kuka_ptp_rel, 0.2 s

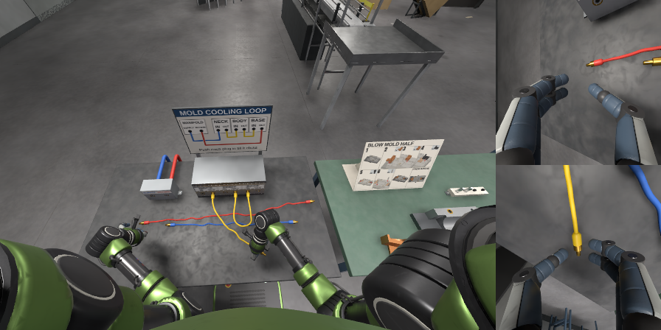R joints -29 -15 100 33 -105 69, 260 -68 58, -2 -9 -100, 81 -58 3, 30, tips 0 -24 145, 12 23 147, -12 22 147. L joints 52 -14 109 19 -93 17, 358 500 141, 47 47 -75, -11 -81 -58, 30, tips 0 24 145, 12 -23 147, -12 -23 147. Torso joints 822. Base. Camera 103 -3 977, 57 -3 -82, -6 -100 0

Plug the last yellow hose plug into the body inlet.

R: PTP_REL {A1 0.14, A2 0.14, A3 -0.86, A4 -0.14, A5 0.52, A6 -0.52}
R: GRIP(29.7)
L: GRIP(29.9)
